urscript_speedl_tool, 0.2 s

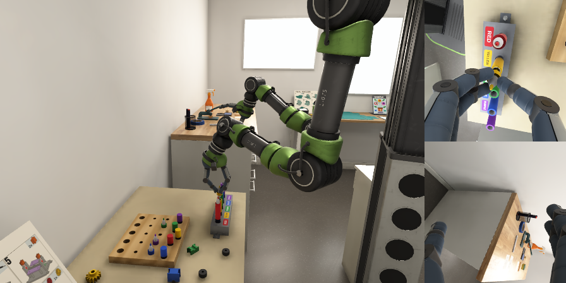R 84 274 1354, -62 54 56, -40 -84 37, 126, tips 0 -75 146, 12 74 147, -12 74 147. L 26 448 926, 14 99 -2, -98 14 13, 4, tips 0 11 145, 12 -10 147, -12 -11 146. Base. Camera 594, 0 28 96, 100 0 0

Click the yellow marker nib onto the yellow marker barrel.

speedl(in_tool([0.000, 0.000, 0.000, 0.00, 0.00, 0.00]), a=5) # right
rq_move(0) # right
set_thumb([0.000, 0.000, 0.000]) # right
set_index([0.000, 0.000, 0.000]) # right
set_middle([0.000, 0.000, 0.000]) # right
speedl(in_tool([0.001, 0.007, 0.028, -0.07, -0.03, 0.00]), a=5) # left
rq_move(255) # left
set_thumb([0.000, 0.000, 0.000]) # left
set_index([0.000, 0.000, 0.000]) # left
set_middle([0.000, 0.000, 0.000]) # left
set_base([0.000, 0.000, 0.00])
